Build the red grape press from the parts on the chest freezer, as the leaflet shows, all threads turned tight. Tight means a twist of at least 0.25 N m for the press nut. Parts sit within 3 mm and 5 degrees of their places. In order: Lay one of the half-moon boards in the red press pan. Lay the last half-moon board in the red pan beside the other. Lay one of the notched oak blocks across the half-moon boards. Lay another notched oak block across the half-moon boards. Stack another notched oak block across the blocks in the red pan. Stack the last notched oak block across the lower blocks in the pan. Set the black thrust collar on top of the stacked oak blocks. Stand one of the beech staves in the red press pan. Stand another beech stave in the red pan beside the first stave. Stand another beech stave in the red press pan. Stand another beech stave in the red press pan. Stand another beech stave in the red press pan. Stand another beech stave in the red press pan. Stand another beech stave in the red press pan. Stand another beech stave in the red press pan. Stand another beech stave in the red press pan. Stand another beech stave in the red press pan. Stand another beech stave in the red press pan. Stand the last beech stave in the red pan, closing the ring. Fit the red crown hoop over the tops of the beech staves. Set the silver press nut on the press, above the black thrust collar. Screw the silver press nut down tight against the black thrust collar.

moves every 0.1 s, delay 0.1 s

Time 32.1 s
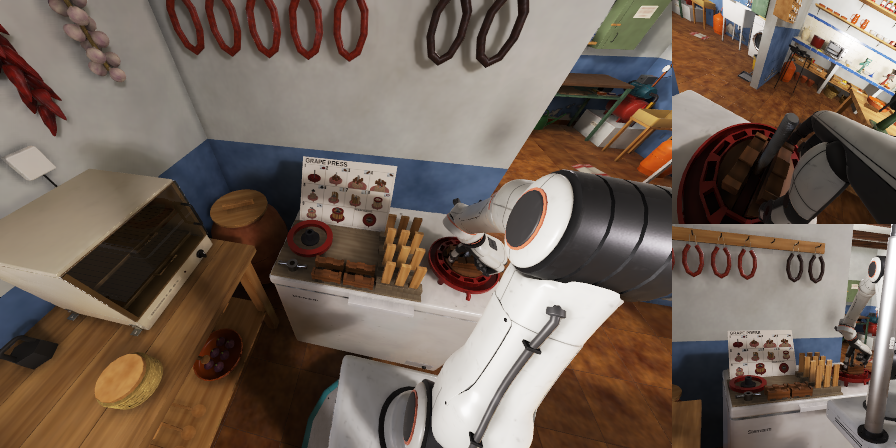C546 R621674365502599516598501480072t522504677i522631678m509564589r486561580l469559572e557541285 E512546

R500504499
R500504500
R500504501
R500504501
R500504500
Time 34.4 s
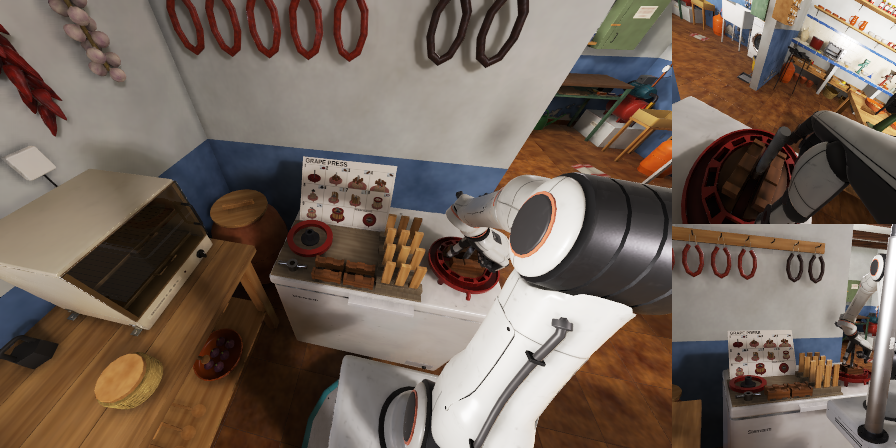C546 R621667366502599516598501480089t522491676i521642678m509562605r486558591l470555584e555540282 E512546

Rr500499502
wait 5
Ri501500500m500500501
Rt500499500i504502500m499501516
Rt500496500i508505500m498520549
Rt500494499i509506499m498552565
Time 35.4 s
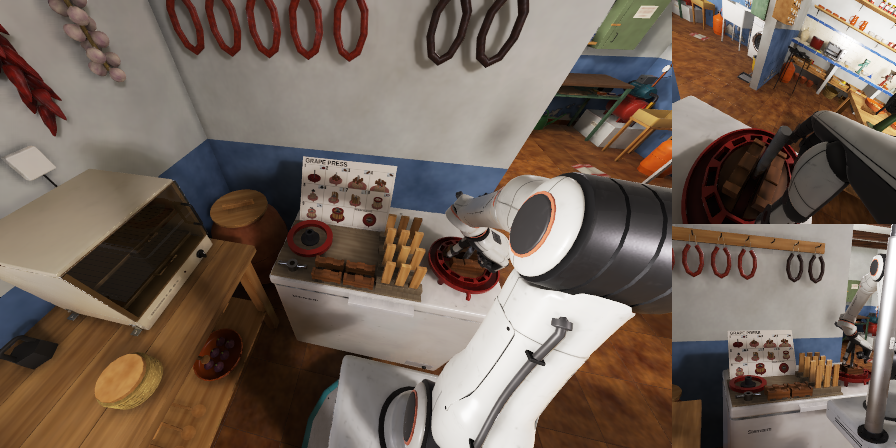C546 R621667366502599516598501480091t522490676i524643678m508561616r486557594l470555584e555540282 E512546

Rt500495499i508504499m501582551
Rm502558522
Rm502533502
Rm501514500
hold
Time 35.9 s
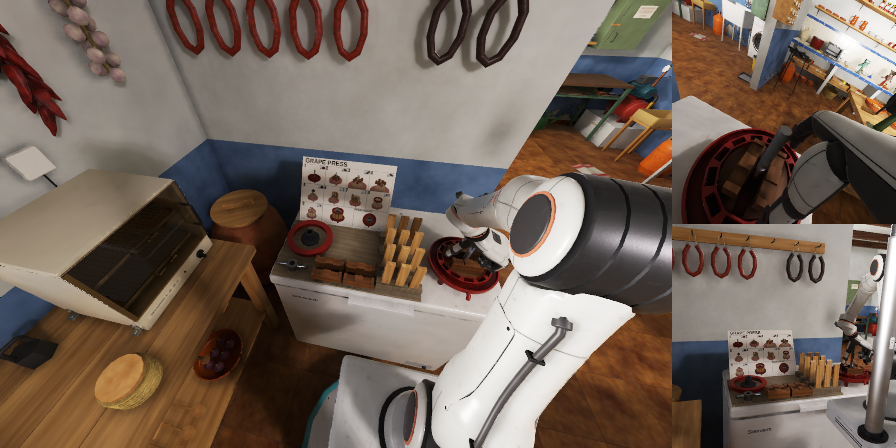C546 R621667366502599516598501480136t522484675i533645678m509642677r486557594l470555584e555540282 E512546

hold
Rm500501500
hold
R499496499t500510502i501497500m500494500
R499490499t500515502i501491500m500489500
R498482498500499500500t500515501m500488500
R495474496500498500500t500510500i500496498m500488500
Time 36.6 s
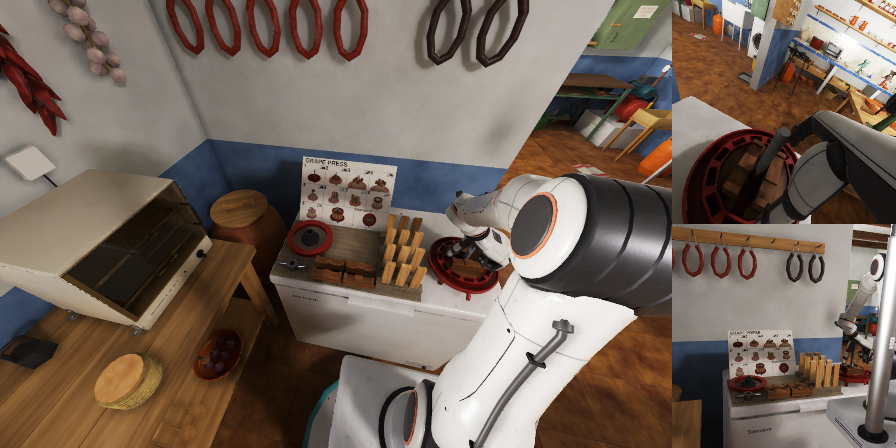C546 R620666366502599516598501480126t522493677i534639680m509643678r486557594l470555584e555540281 E512546

R488469492500495501500t499509500i500494499m500488500
R479467488499491501500t499510500i500490500m500488500
R470470484498488501500t500510500i500489500m500488500
R462476482498484502500t500508500i500490500m500488500
R457483481498482502500t500508500i500490500m500488500
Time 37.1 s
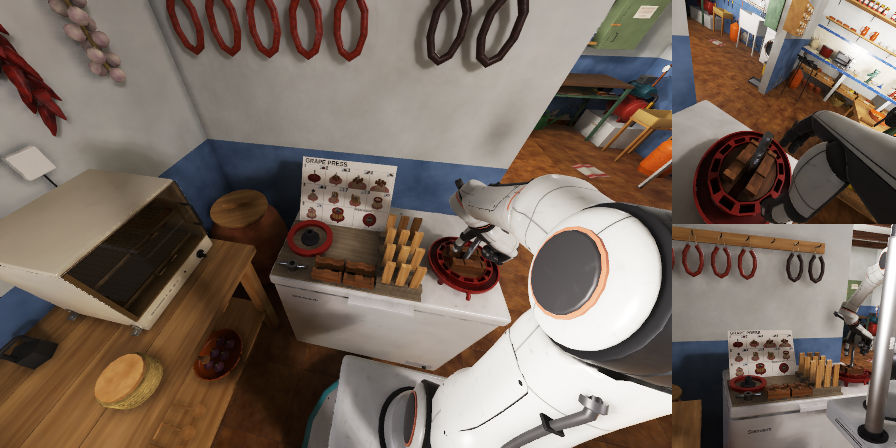C546 R612650361500599515600501493093t521510677i534625678m509624678r486557594l470555584e548535264 E512546

R455490483497481502500t500508500i500489500m500488500
R454495486497481502500t500508500i500489500m500488500
R454498489497481503500t500509500i500488500m500488500
R454500492497481503500t500509500i500488500m500488500
R454502495497480502500t500510500i500487500m500495500
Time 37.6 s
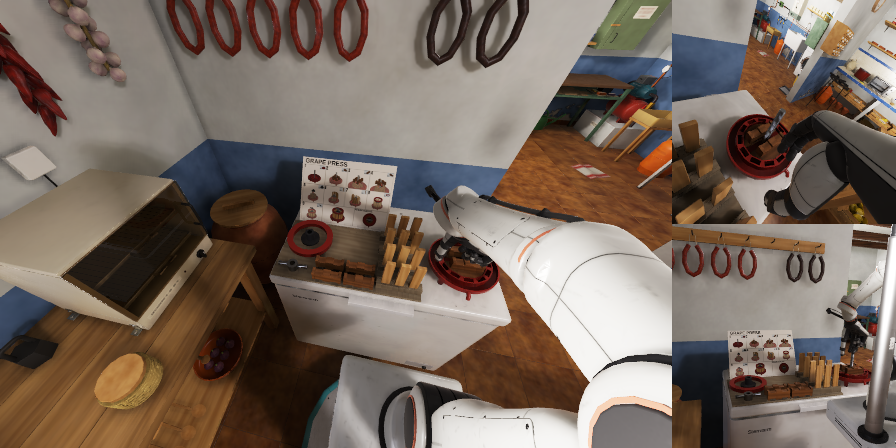C546 R588645353494599510596504527063t521523677i534608678m509605678r486557594l470555584e542535242 E512546

R455502498497480502500t500511500i500494500m500495500
R454502500496481502500t500501499
R454502504496481502500t501508498i499494499m500493499r500500498l500500499
R454503507497480502500t500503500i500498500m500499500r500500501l500500501
R454503510497480502500t500506499i500497499m500498499r500501500l500500499
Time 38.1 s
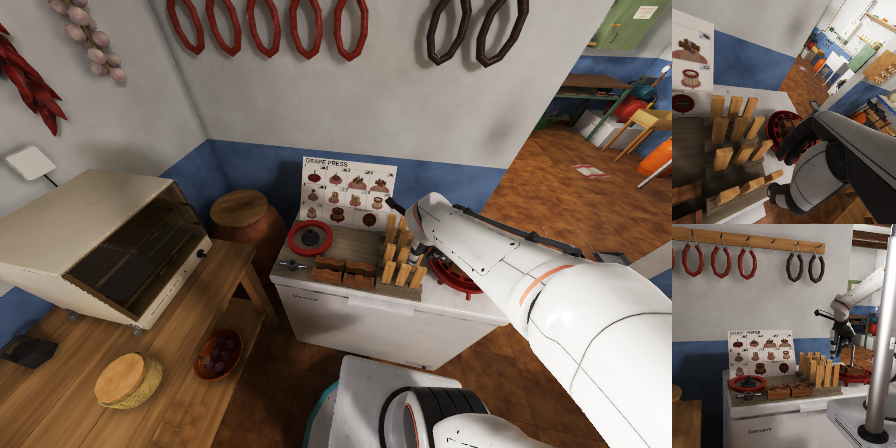C546 R563646352491600501581507559041t521533676i534597678m509595678r486557593l470555584e544536234 E512546

R453503512497480502500t501512498i500495499m500496498r500501497l500501497
R455504515498481501500t500500501i500501500m500501500r500500501l501500500
R455507517498481501500t500497501m500503501r500499501
R455511520497481501500l500500502
R457516522498482501500l500500501
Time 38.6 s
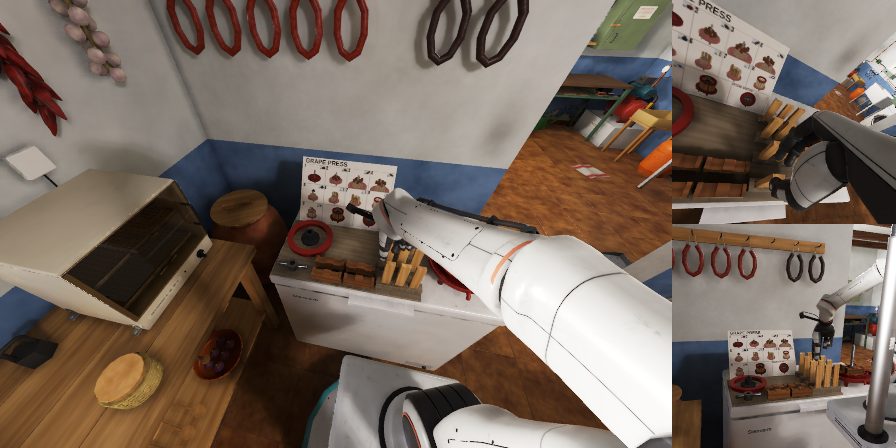C546 R538648358493599493555510583033t522540677i533594678m509594677r486557593l470555584e546535242 E512546

R460522522499483501500
R464529522499485501500
R471535519499488501500
R479541515500491501500
R487541509501494501500
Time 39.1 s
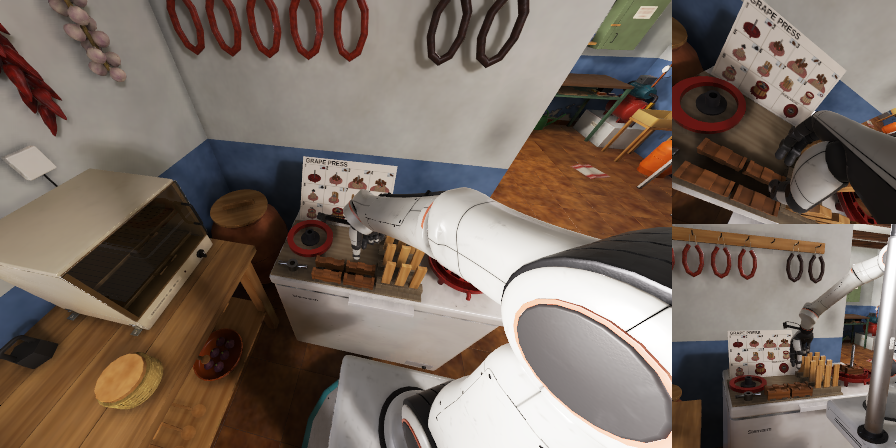C546 R518661369497599486528514595036t522538677i534595678m509596678r486557594l470555585e540535263 E512546

R493537504501497502500
R498529501
R500520500
R501512499
R501505499501500500500
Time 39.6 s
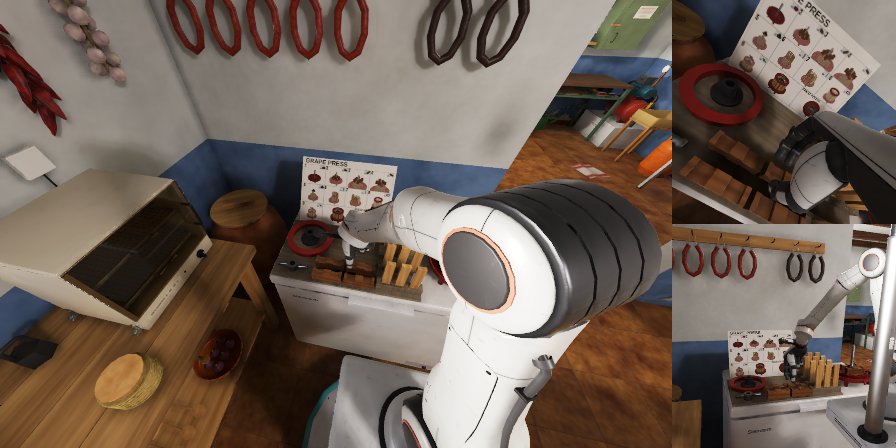C546 R514679372497599485523515596036t522538677i534595678m509596678r486557594l470555585e536538277 E512546

hold
hold
hold
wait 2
R502499500
hold
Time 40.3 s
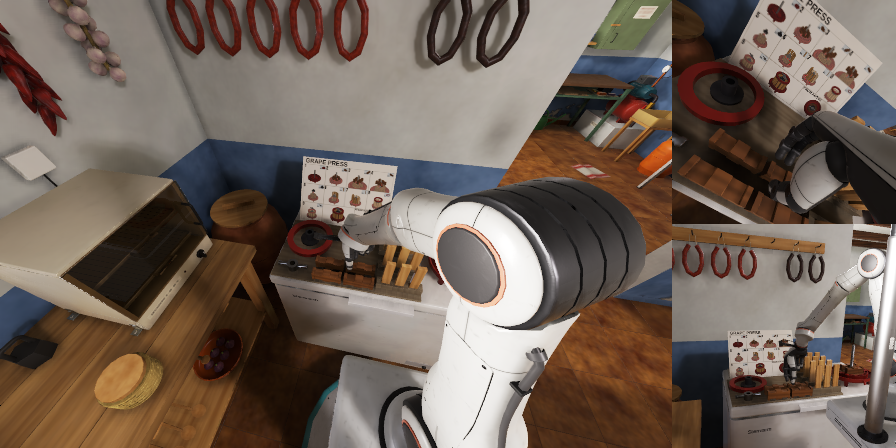C546 R514680372497599486523514596036t522538677i534595678m509596678r486557594l470555585e536538278 E512546

hold
hold
R501505500
R502512500499500500500
R501516500
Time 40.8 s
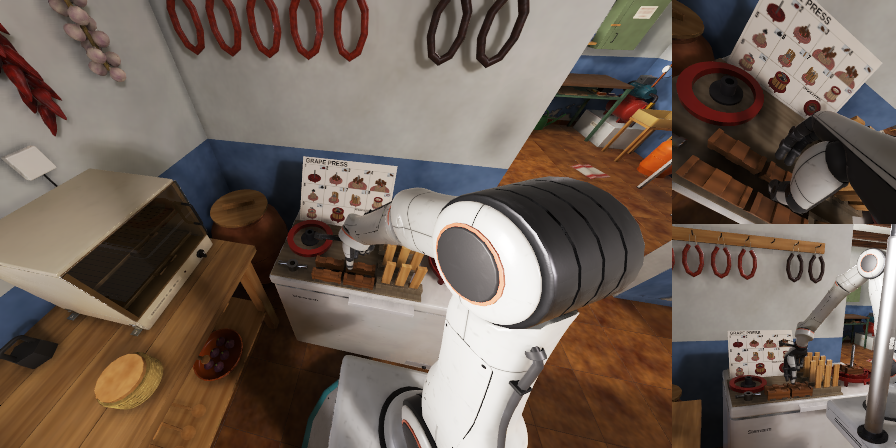C546 R515681372497599486522514596036t522538677i534595678m509596678r486557594l470555585e535539279 E512546

R500515499
R501511498
R501505499
hold
hold
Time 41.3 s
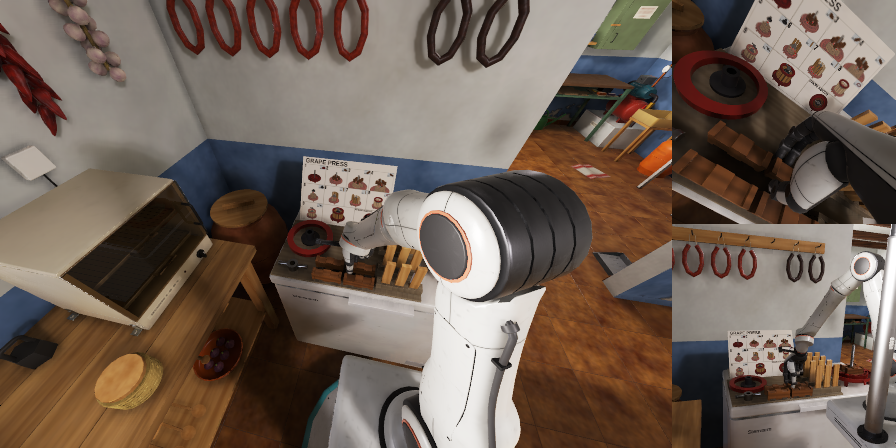C546 R515688372497599485523515596036t522538677i534595678m509596678r486557594l470555585e534541284 E512546

R501499499
hold
Rt500503500i500497500m500497500
Rt500505500i500495500m500495500
Ri500495500m500495500
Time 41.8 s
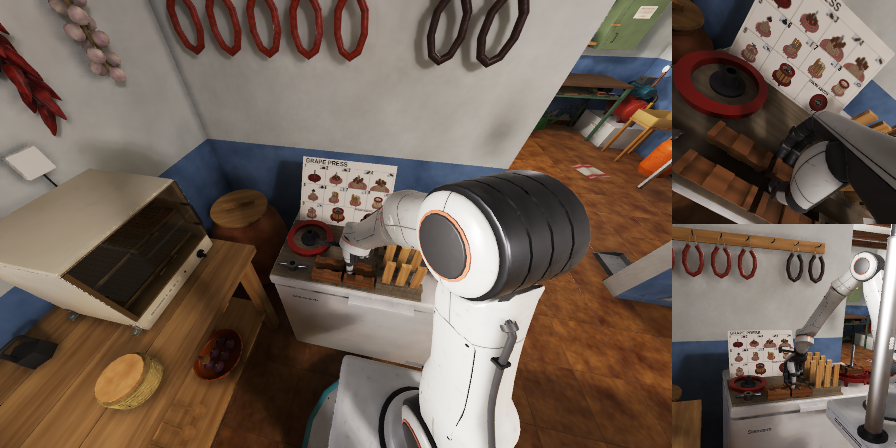C546 R515688372497599485523515596036t522538677i534595678m509595678r486557594l470555585e534541284 E512546

Rt500504500i500495500m500495500
Rt500504500i500495500m500495500
Rt500499500i500498500m500500499
Rt501512496i499495498m500495497r500501498l500500498
Rt502526492i498489496m499489495r500500496l501500496
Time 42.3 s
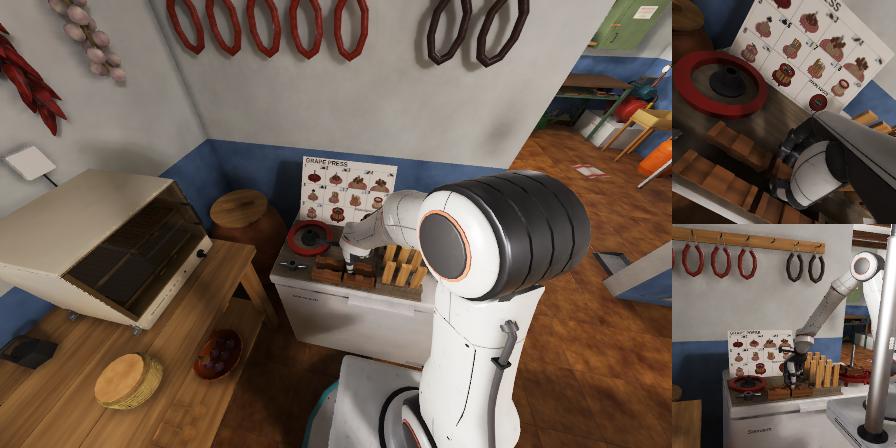C546 R515688372497599485523515596026t522542677i534589678m509590678r486557594l470555585e534541284 E512546

Rt503536487i497484494m499484493r500500496
Rt503533488r500500496l501501496
Ri498483494m499483493r500500496l501501496
Rr500500496
Rr500501496l500501497
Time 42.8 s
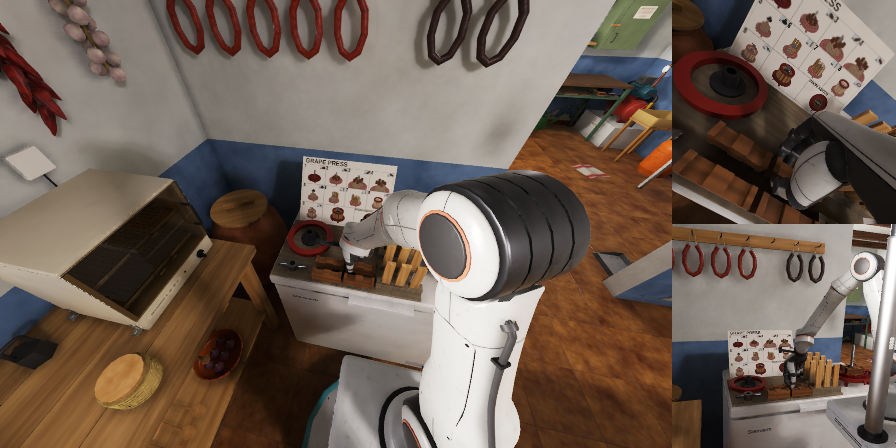C546 R515688372497599485523515596022t522545676i533589678m509589677r486557588l470556579e534541284 E512546

R501498499r500501496l500501497
R500490499
R500480499t503532488r499501496l500501497
R501465499
R502453499
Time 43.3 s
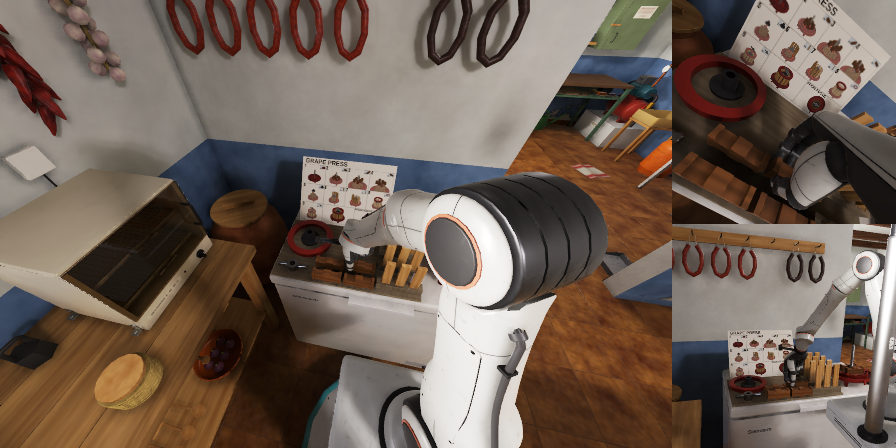C546 R515684372497599486523515596022t522545676i534588678m508589677r486558582l470558575e535539281 E512546

R501444499r500502499l500501499
R501439499
R504437499499499500500
R509442498499496500500i497482494r499502499
R520455498499491499500
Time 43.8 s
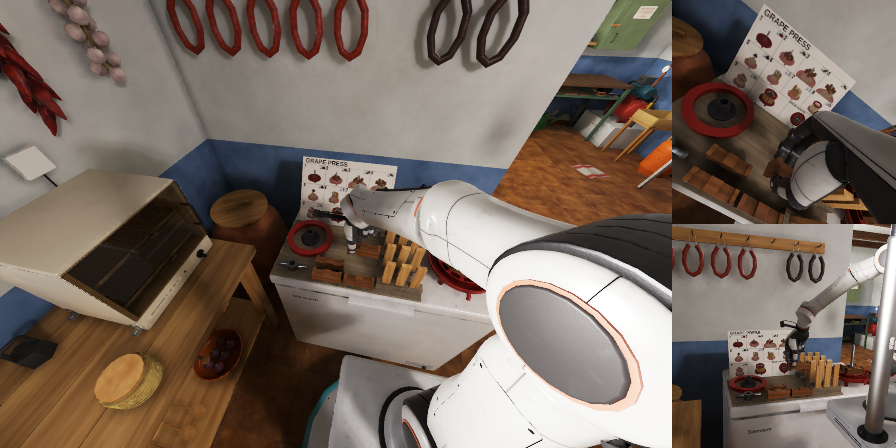C546 R516655372497599486522514596022t522545676i534588678m508589677r486560580l469559573e541535262 E512546

R532469498500486499500
R537483498500484500500
R537493498500484500500
R536499498500484499500
R536501497501484499500
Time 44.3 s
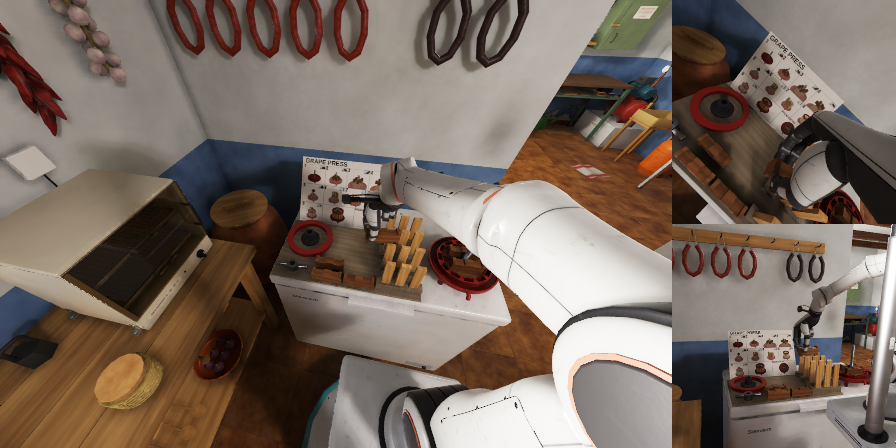C546 R530640372501599487498513599022t522545676i533588678m508589677r485561579l469559572e544534252 E512546

R536502497501484500500
R536503497501484500500
R536503498500484500500
R537503497500484499500
R540504496501482499500
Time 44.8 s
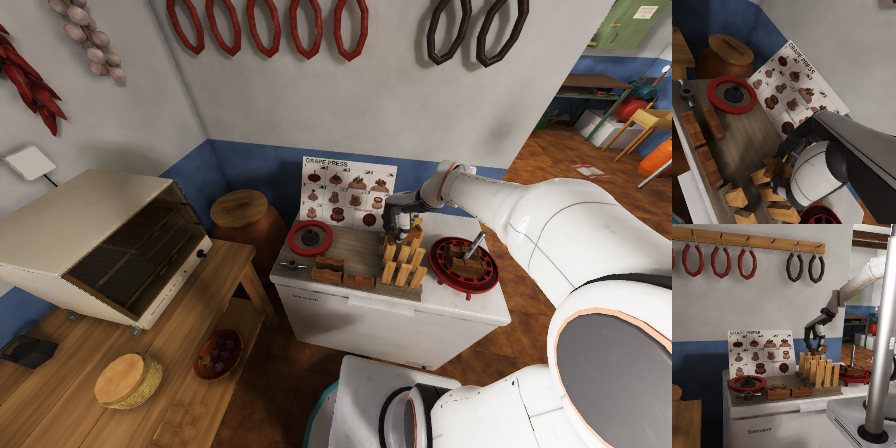C546 R549641371504599489468512594022t522545676i533588678m508589677r485561579l469559572e544534255 E512546

R543505496501480500500
R547505496500479500500
R552506497500477500500
R557507496500474500500
R560507495499473500500
